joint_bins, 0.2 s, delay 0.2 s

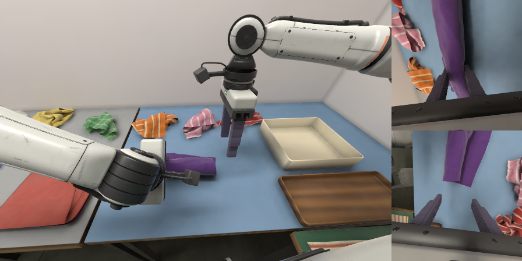R joints 111 45 -97 106 113 -95 -16, 401 -187 125, -11 2 -99, 97 -22 -11, 76. L joints 120 10 -119 128 -118 65 24, 423 6 44, 58 -12 -81, -78 19 -59, 37. Torso joints 212. Base. Head -15 42. Camera 151 -22 427, 72 -19 -67, -26 -97 0

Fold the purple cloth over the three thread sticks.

129 130 128 133 125 129 131 152 131 128 129 118 151 122 108 64 127 128 128 128 128 128
